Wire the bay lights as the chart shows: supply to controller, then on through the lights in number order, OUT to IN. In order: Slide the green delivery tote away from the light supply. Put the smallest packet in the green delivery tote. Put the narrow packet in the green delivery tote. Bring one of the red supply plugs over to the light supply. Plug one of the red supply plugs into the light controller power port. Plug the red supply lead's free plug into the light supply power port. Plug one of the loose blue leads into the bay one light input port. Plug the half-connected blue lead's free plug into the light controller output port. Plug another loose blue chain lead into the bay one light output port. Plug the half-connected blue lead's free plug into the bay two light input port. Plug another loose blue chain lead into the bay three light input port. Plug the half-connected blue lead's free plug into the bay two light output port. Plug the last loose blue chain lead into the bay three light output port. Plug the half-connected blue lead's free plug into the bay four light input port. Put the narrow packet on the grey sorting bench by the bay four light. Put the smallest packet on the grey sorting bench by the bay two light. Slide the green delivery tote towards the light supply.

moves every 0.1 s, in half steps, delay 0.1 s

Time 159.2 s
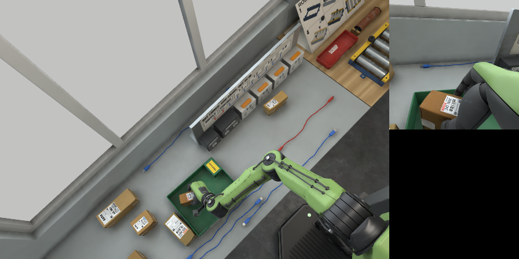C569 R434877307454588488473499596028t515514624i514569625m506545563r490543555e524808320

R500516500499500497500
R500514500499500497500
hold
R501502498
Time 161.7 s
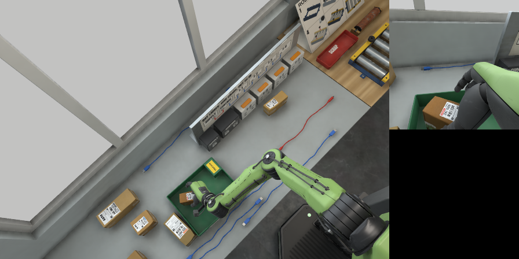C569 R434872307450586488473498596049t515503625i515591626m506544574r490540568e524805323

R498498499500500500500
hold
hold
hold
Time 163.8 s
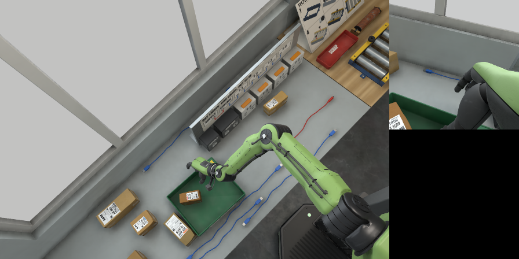C569 R439872330463591482436489576049t515503625i515591626m506544574r490540566e523781340

B480500500
B471500500
B463500500
B455500500
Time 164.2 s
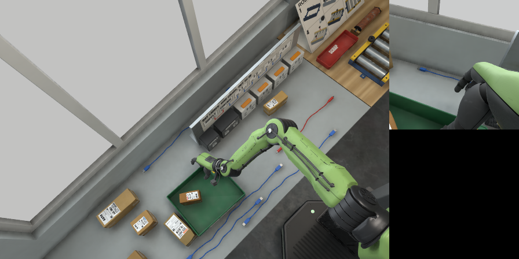C569 R447872338463591482436489576049t515503625i515591626m506544574r490540566e531781348

B449500500
B443500500
B437500500
B432500500
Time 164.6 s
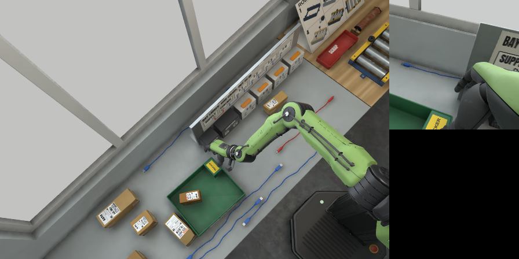C569 R464872353463591482436489576049t515503625i515591626m506544574r490540566e548781363

B429500500
B427500499
B425500499
B425500500
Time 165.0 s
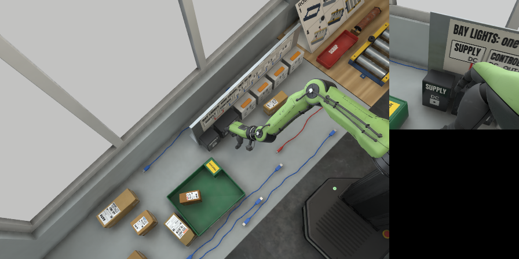C569 R486872374463591482436489576049t515503625i515591626m506544574r490540566e570781384

B425500500
B427500500
B430500499
B434500500
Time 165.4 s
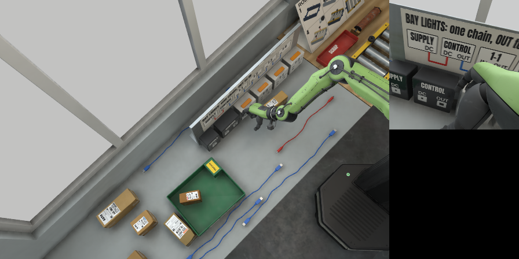C569 R508872395463591482436489576049t515503625i515591626m506544574r490540566e592781404

B438500500
B443500500
B451500500
B458500500
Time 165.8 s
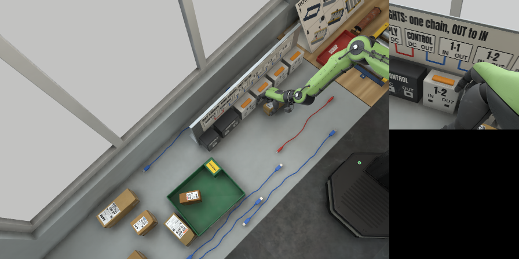C569 R526872411463591482436489576049t515503625i515591626m506544574r490540566e609781421

B465500500
B473500500
B482500500
B490500500
